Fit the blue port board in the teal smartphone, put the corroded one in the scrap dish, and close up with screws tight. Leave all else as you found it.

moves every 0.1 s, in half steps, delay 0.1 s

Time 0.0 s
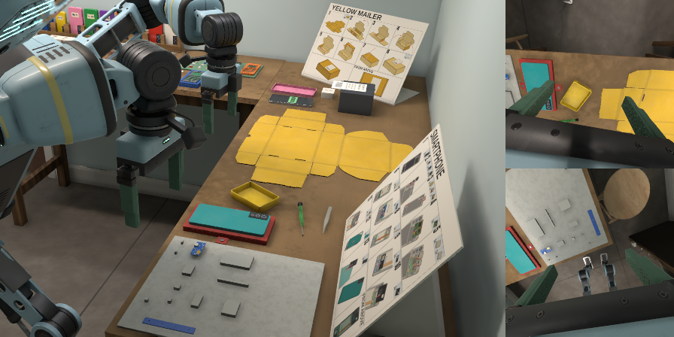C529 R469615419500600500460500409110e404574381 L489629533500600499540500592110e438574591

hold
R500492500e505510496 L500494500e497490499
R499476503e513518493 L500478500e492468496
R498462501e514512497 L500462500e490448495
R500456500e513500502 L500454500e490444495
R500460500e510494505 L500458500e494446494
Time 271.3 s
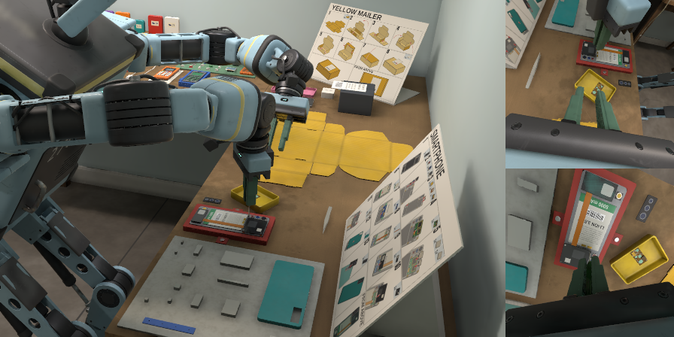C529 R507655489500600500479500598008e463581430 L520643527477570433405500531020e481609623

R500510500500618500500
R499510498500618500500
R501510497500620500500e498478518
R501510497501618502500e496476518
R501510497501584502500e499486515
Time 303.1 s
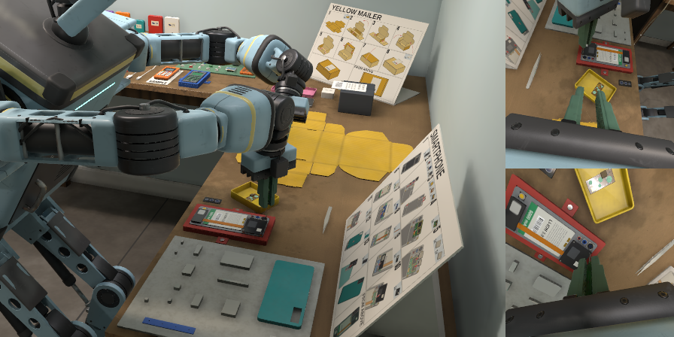C529 R516656487500600500587500550008e465592430 L520643527478570433405500531020e481609623

R500492500500560500500
R501486502500504500500
R498488501500442500500 L500500500
R498496501500400500500
R500500500500384500500
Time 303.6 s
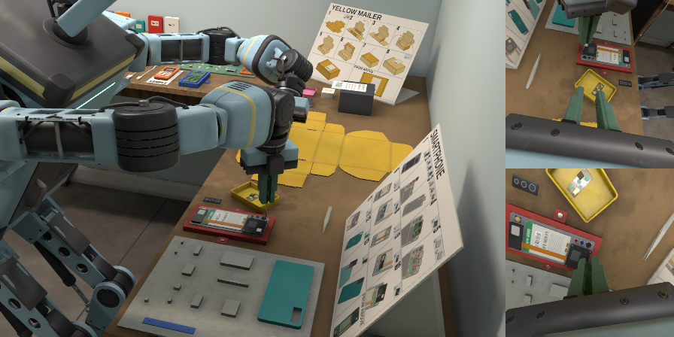C529 R515653487500600500590500543008e465590431 L520643527478570433405500531020e481609623

R500500500500382500500
R499500498500384500500
R499500498500386500500
R499500498498386501500e500502500
R499500498497388499500
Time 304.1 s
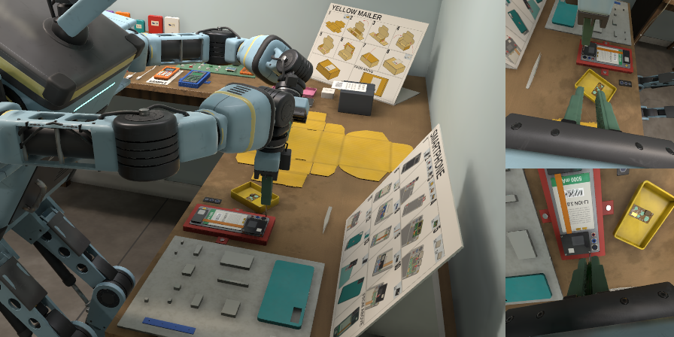C529 R515654487500600500503500600008e465593430 L520643527478570433405500531020e481609623

R500498500500388500500
R500500500500386500500
R502500499500386500500
R501500497500388500500
R501500497500388500500
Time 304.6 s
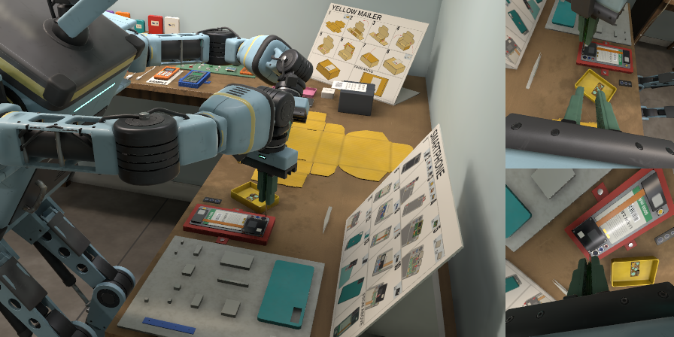C529 R516653486500600500414500550008e465595429 L520643527478570433405500531020e481609623

R500500500498388501500
R501500502498386501500e502500506
R503500501500386500500
R502500499500388500500
R502500499500388500500
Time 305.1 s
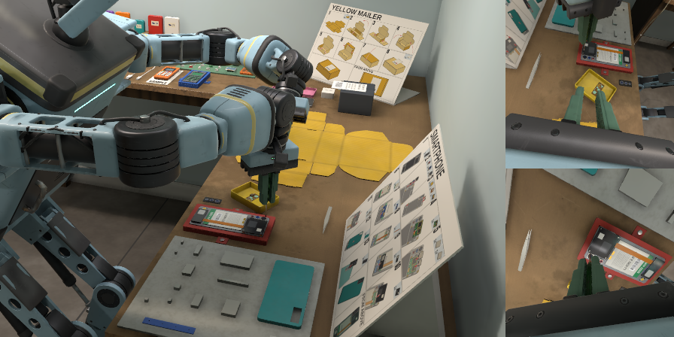C529 R516653486500600500414500449008e465596429 L520643527478570433405500531020e481609623

R501500502500386500500
R501500502498386501500
R500500500498408501500
R500500500500454500500
hold
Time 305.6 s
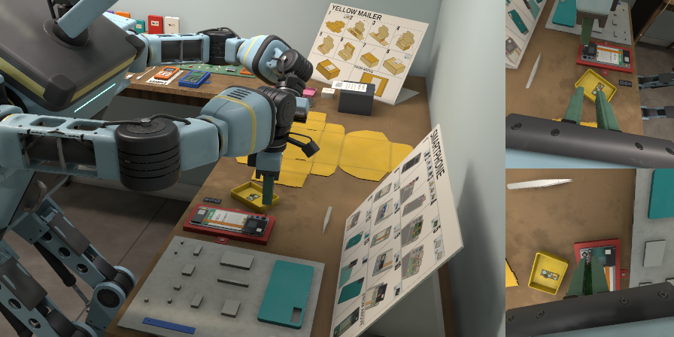C529 R516653487500600500491500400008e465597430 L520643527478570433405500531020e481609623

hold
R500510500
R500518500500508500500
R500512500500548500500e501498502
R500502500500590500500
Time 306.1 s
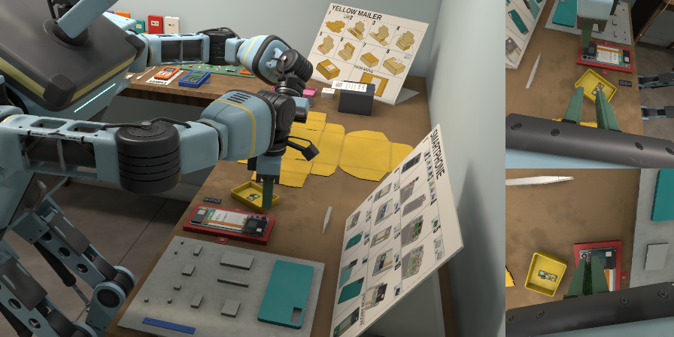C529 R516656487500600500485500401008e465598429 L520643527478570433405500531020e481609623

R499502498500608500500
R499502498502612499500
R499502498502612499500
R497502499500612500500
R498502501500614500500
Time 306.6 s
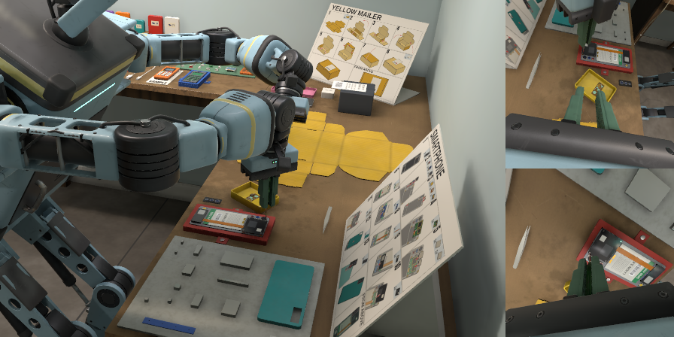C529 R516656486500600500408500461008e465597429 L520643527478570433405500531020e481609623

R498502501500614500500e501490504
R498502501500612500500
R498502501500612500500
R498502501502612499500
R498502501502612499500
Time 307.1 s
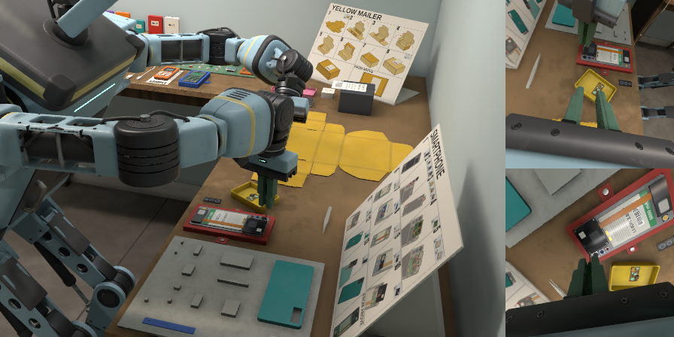C529 R516656486500600500422501562008e465596429 L520643527478570433405500531020e481609623

R501502502501612502500
R501502502501614502500
R501502502500614500500
R500502500502612499500e500492500
R500502500502612499500
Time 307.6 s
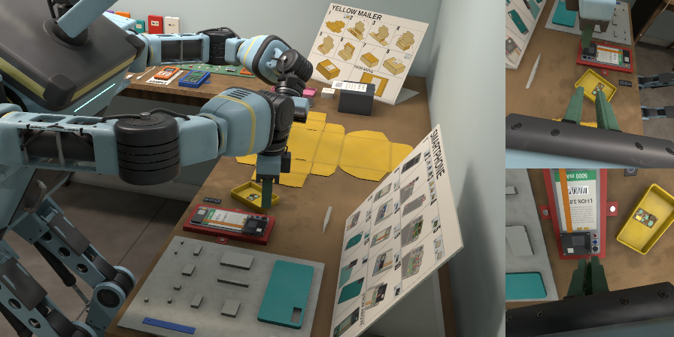C529 R516656487500600500517500599008e465595430 L520643527478570433405500531020e481609623

R500502500500616500500
R501502502500618500500
R501502502501618502500
R500500500501604502500e499488504
R500492500500560500500
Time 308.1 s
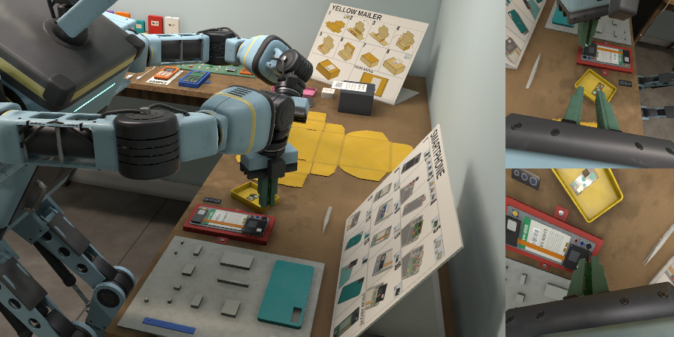C529 R516656487500600500595500531008e465593430 L520643527478570433405500531020e481609623

R500486500500504500500
R500488500500442500500
R500496500500400500500
R500500500500386500500
R500500500500386500500
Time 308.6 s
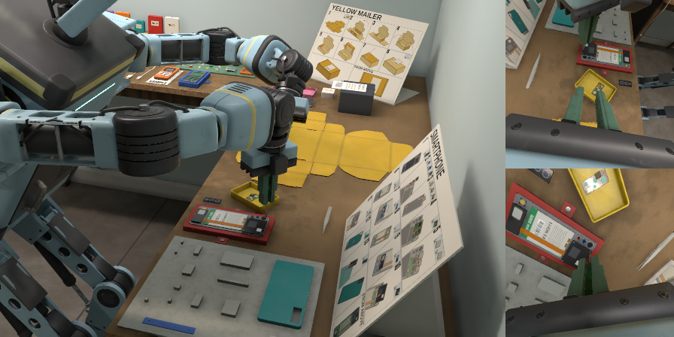C529 R516654487500600500578500562008e465592430 L520643527478570433405500531020e481609623

R497500499500386500500
R499500498499388498500
R499500498499388498500
R500500500498386501500
R500500500498386501500
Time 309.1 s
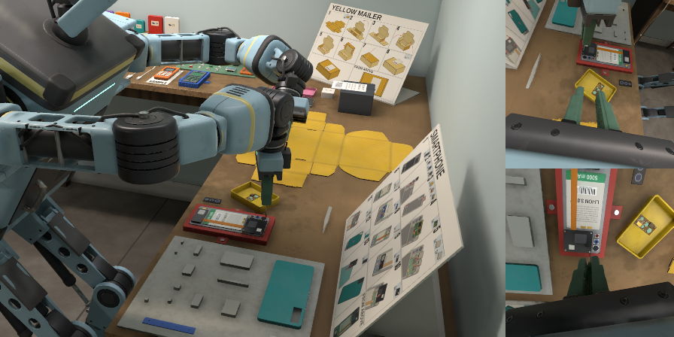C529 R515654487500600500483500599008e465594429 L520643527478570433405500531020e481609623

R500500500500388500500
R501500497500388500500e499496498
R501500497500386500500
R502498499500386500500
R500500500498388501500
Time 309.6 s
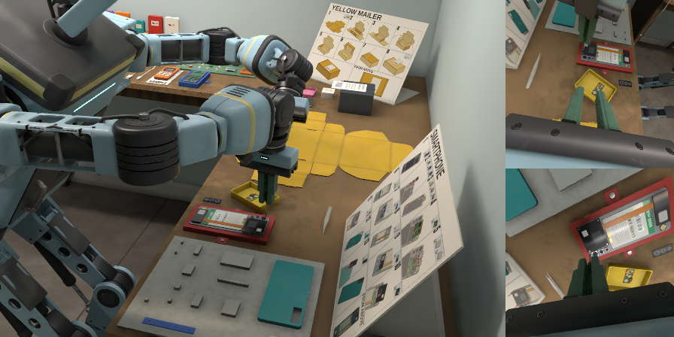C529 R516654486500600500402500522008e465595429 L520643527478570433405500531020e481609623

R502500499498388501500
R503500501500386500500
R503500501500386500500
R500500500500388500500
R500500500500388500500
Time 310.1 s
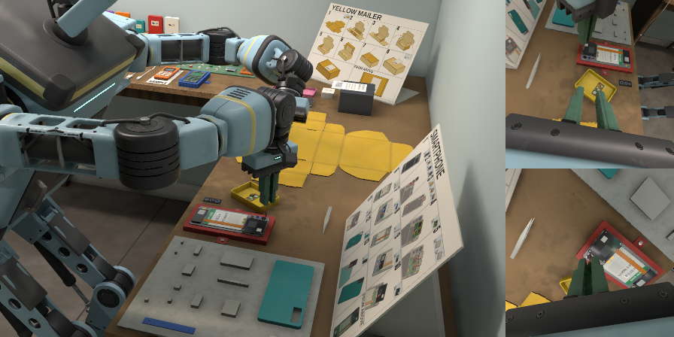C529 R516654486500600500426500432008e465597429 L520643527478570433405500531020e481609623

R501500502498388501500
R501500502498404501500
R501500502500448500500
hold
hold
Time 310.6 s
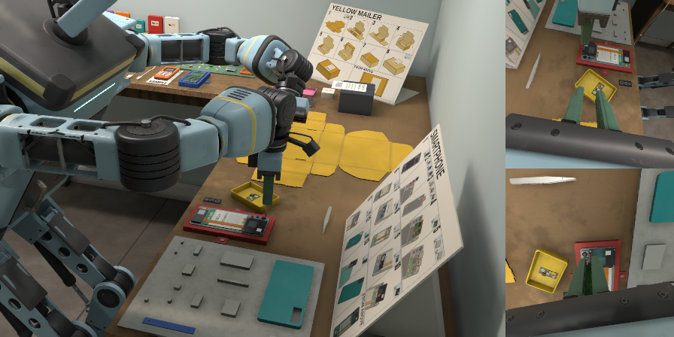C529 R516654487500600500493500400008e465598430 L520643527478570433405500531020e481609623

R501504497
R501506497
R500510500
R500512500499508498500
R500508500500546500500
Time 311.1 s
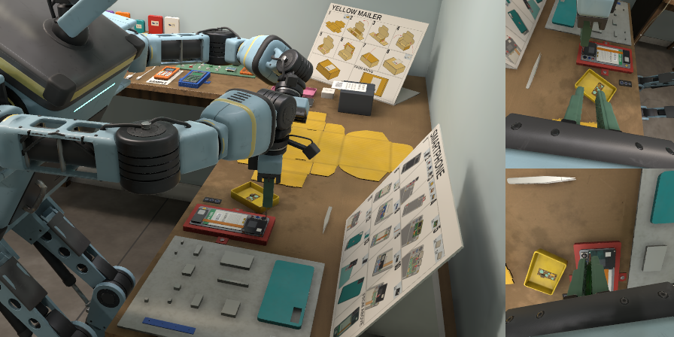C529 R516655486500600500492500400008e465598430 L520643527478570433405500531020e481609623

R499502498500588500500e500494500
R497502499500610500500
R497502499502614499500
R497502499502612499500
R498502501501612502500
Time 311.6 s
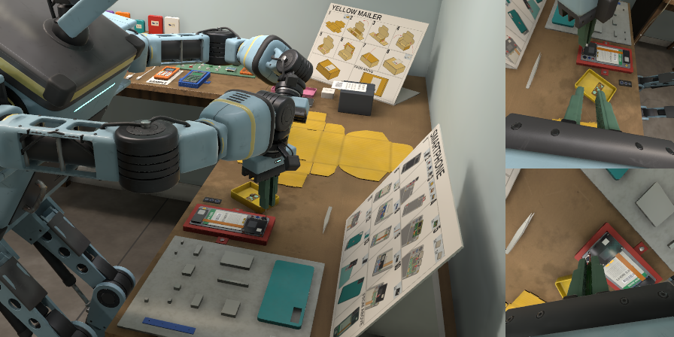C529 R516656486500600500419500442008e465598429 L520643527478570433405500531020e481609623

R498502501501612502500
R498502501500612500500e501494502
R498502501502612499500
R498502501502614499500
R498502501500614500500
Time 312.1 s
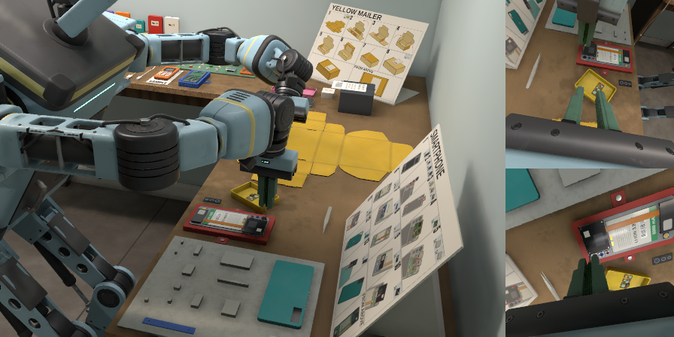C529 R516656486500600500415500553008e465597429 L520643527478570433405500531020e481609623

R501502502500612500500
R501502502500612500500e499490503
R500502500500612500500
R500502500500612500500
R500502500502614499500
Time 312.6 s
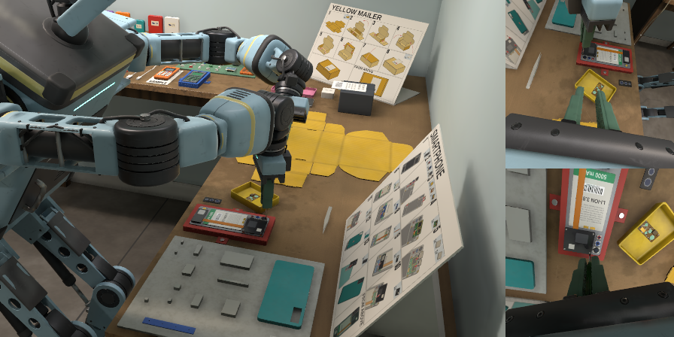C529 R516656487500600500494500600008e465595429 L520643527478570433405500531020e481608623

R501502502502614499500
R501502502501612502500
R500502500501612502500
R500502500500614500500e498488501
R502500499500606500500
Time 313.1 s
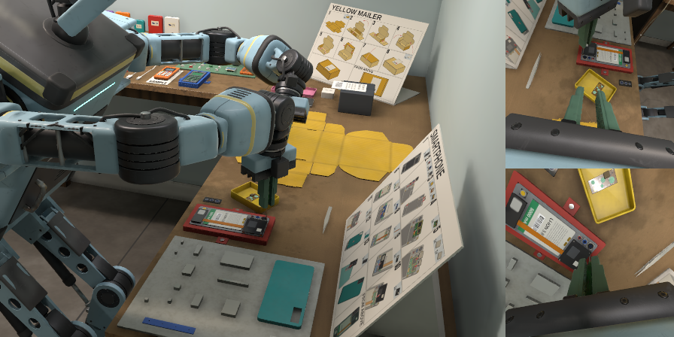C529 R516656487500600500585500553008e465595430 L520643527478570433405500531020e481609623

R500492500500564500500
R500486500500510500500
R500488500500448500500
R500496500500404500500
R500500500500388500500
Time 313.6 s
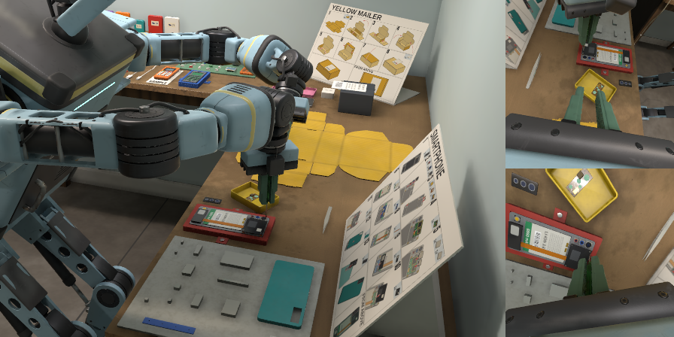C529 R516654487500600500590500543008e465592430 L520643527478570433405500531020e481608623

R498500501500386500500
R497500499500386500500
R499500498498388501500
R499500498497388499500
R500500500500386500500
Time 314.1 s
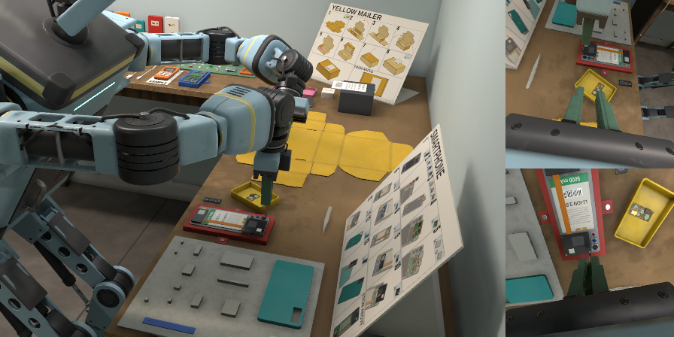C529 R515654487500600500506500600008e465595430 L520643527478570433405500531020e481608623

R501500497500388500500
R501500497500388500500
R500500500500386500500
R500500500500386500500
R502500499498388501500
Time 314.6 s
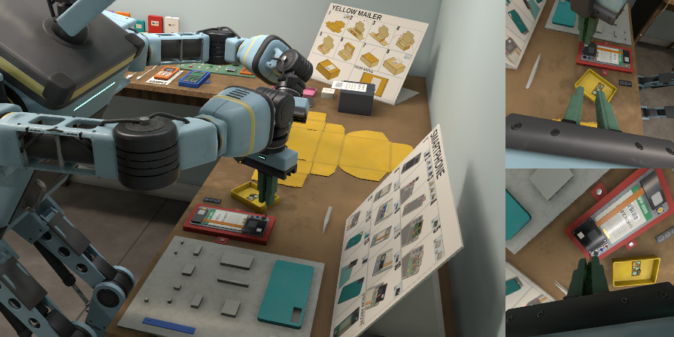C529 R516654486500600500415500553008e465596429 L520643527478570433405500531020e481608623

R502500499498388501500
R500500500500386500500e499494498
R502500499500386500500
R502498499500388500500
R503498501500388500500
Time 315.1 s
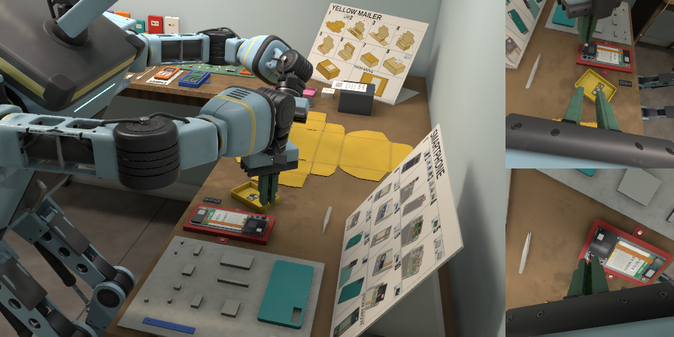C529 R516654486500600500413500451008e465596429 L520643527478570433405500531020e481609623

R501500502498386501500
R501500502498386501500
R501500502500402500500
R500502500500444500500
hold
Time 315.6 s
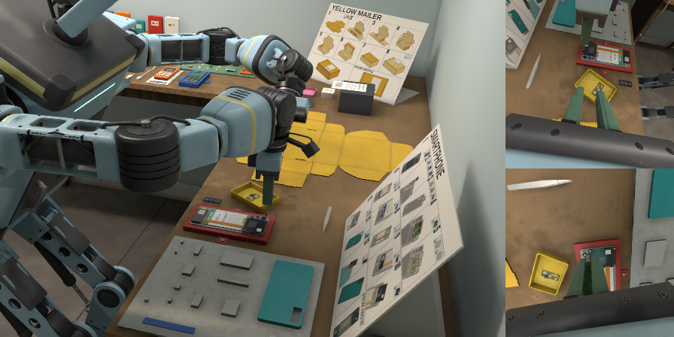C529 R516654487500600500491500400008e465598430 L520643527478570433405500531020e481609623

hold
R500508500
R501514502500508500500
R500512500500546500500
R499504498502590499500
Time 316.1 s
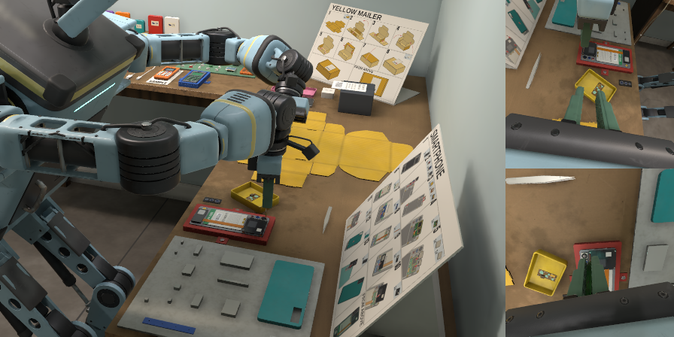C529 R516656487500600500487500401008e465599430 L520643527478570433405500531020e481609623

R499502498502610499500
R499502498500612500500
R498502501500612500500e501492502
R498502501500612500500
R498502501500612500500
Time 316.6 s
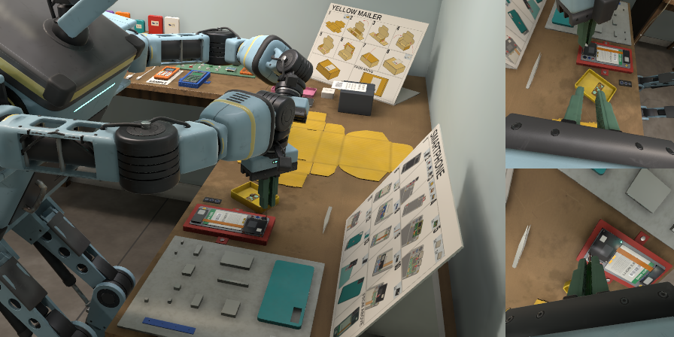C529 R516656486500600500409500459008e465598429 L520643527478570433405500531020e481609623

R498502501503614501500
R498502501503614501500
R498502501500612500500
R498502501500612500500
R498502501500614500500
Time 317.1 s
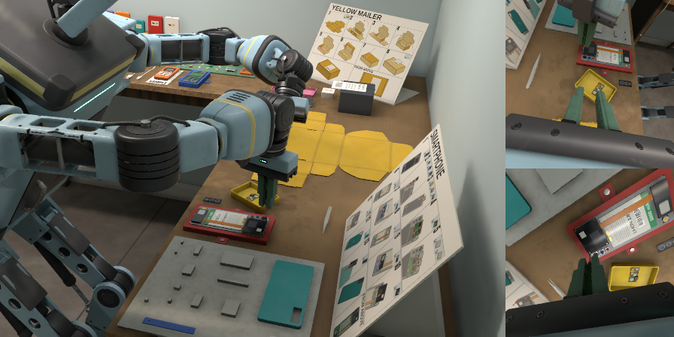C529 R516656487500600500420500560008e465598429 L520643527478570433405500531020e481609623

R500502500502614499500e500492500
R501502502500612500500
R501502502500612500500
R501502502500612500500
R500502500502612499500
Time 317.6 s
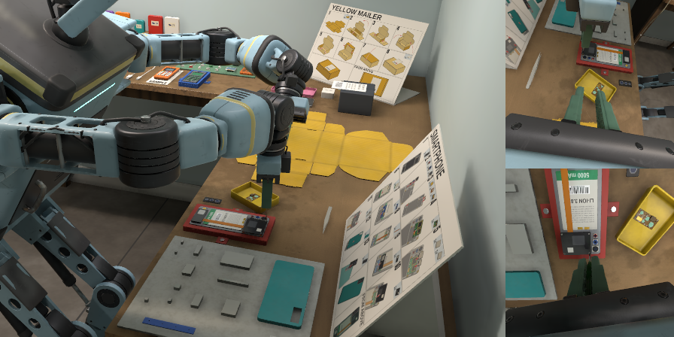C529 R516656487500600499515501599008e465596430 L520643527478570433405500531020e481609623

R500502500502612499500
R500502500503614501500e501492502
R502502499501616502500
R502500499500606500500
R500492500500564500500
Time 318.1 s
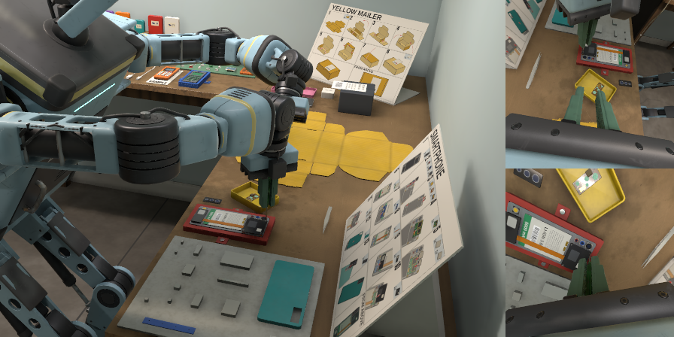C529 R516656487500600500594500535008e465595430 L520643527478570433405500531020e481609623

R500486500500512500500
R500488500500452500500
R500496500500406500500
R500500500500390500500
R500498500500388500500
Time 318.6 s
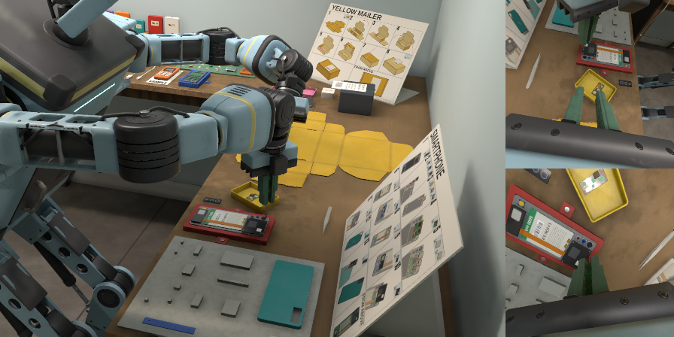C529 R516654487500600500580500560008e465594430 L520643527478570433405500531020e481609623

R497500499498388501500
R497500499497386499500
R500500500500386500500
R501500497500388500500
R499500498500388500500
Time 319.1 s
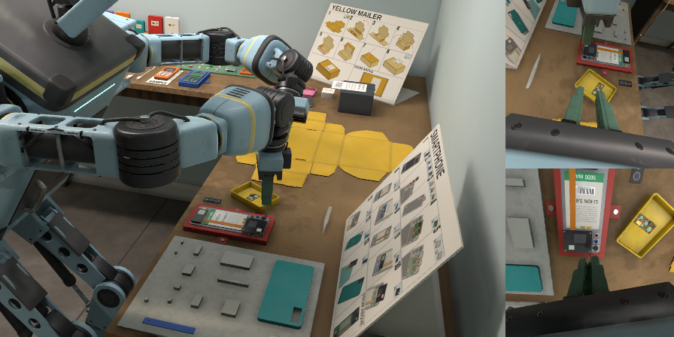C529 R516654487500600500486500599008e465596429 L520643527478570433405500531020e481609623

R500500500500386500500
R500500500500386500500e500498500
R502500499500388500500
R502500499498388501500
R500500500498386501500
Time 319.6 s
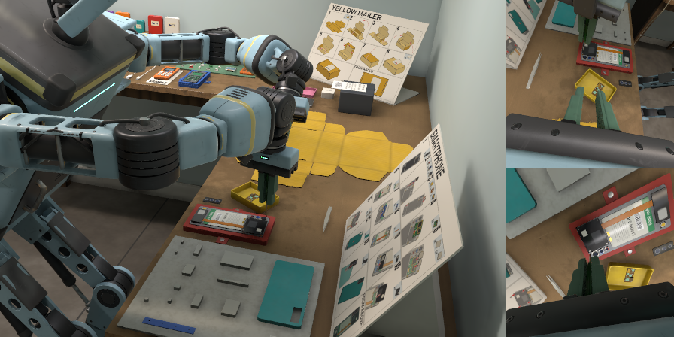C529 R516654486500600500406500535008e465596429 L520643527478570433405500531020e481609623

R500500500500386500500
R502500499500388500500
R502500499500388500500
R503500501500386500500
R503500501500386500500
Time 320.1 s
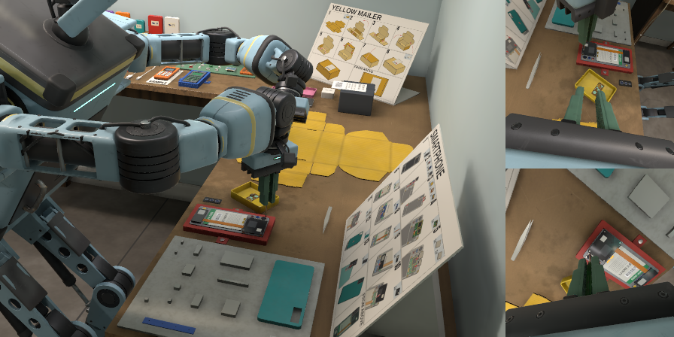C529 R516654486500600500425500434008e465598429 L520643527478570433405500531020e481609623

R501500502499388498500
R500500500497398499500
R500500500498438501500
hold
hold
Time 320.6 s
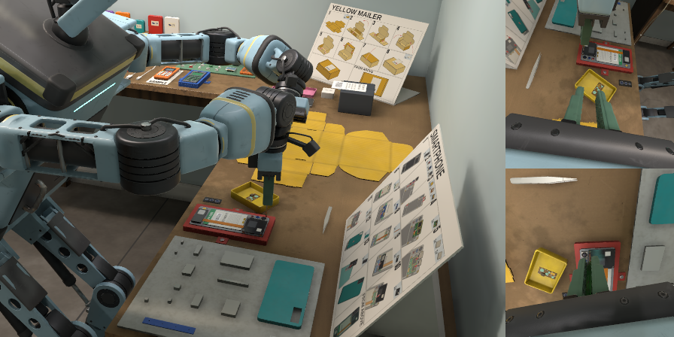C529 R516654487500600500495500400008e465599430 L520643527478570433405500531020e481609623

hold
R500508500
R498516501500508500500
R497514499500548500500
R499504498502590499500e498494494
R499502498502608499500
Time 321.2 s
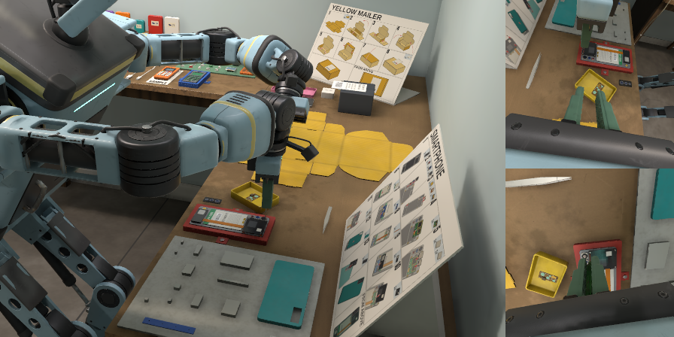C529 R516656487500600500471500404008e465599429 L520643527478570433405500531020e481609623

R499502498500612500500
R499502498500612500500
R497502499500612500500
R498502501500614500500
R498502501501614502500
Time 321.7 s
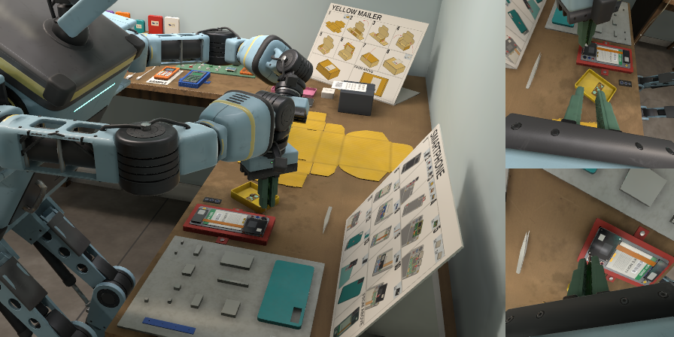C529 R516656486500600500405500468008e465599429 L520643527478570433405500531020e481609623

R498502501503612501500
R498502501502612499500e499490498
R498502501500612500500
R498502501500612500500
R501502502500612500500
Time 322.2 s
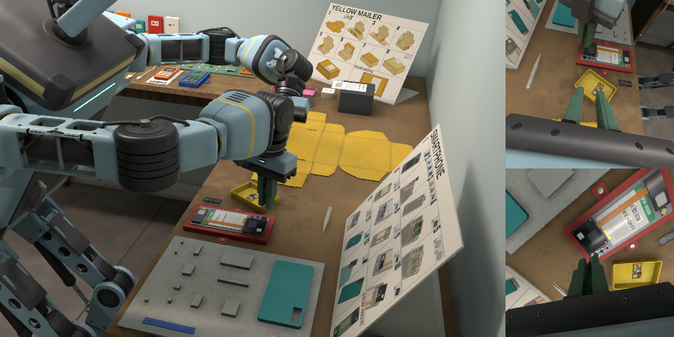C529 R516656486500600500427500568008e465597429 L520643527478570433405500531020e481609623

R501502502501614502500
R500502500500614500500
R500502500500612500500
R500502500502612499500
R500502500502612499500
